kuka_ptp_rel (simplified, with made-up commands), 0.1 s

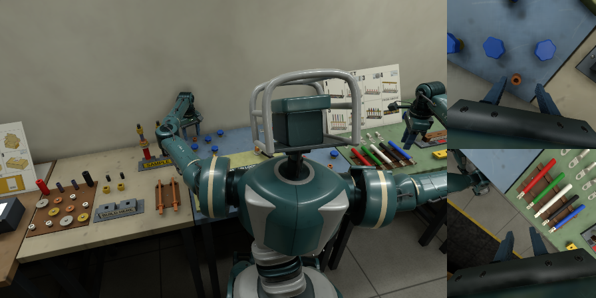R joints 145 80 -123 101 -77 108 -58, 373 -450 185, 1 0 -100, 98 -20 1, 33. L joints 91 44 -91 47 91 -91 43, 587 431 40, 0 -1 -100, -63 77 0, 60. Torso joints 267. Base. Camera -497 92 822, 78 13 -62, 12 -99 -6

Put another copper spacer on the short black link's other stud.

L: PTP_REL {A1 -0.05, A2 0.07, A3 0.01, A4 0.16, A5 -0.02, A6 0.04, A7 0.09}
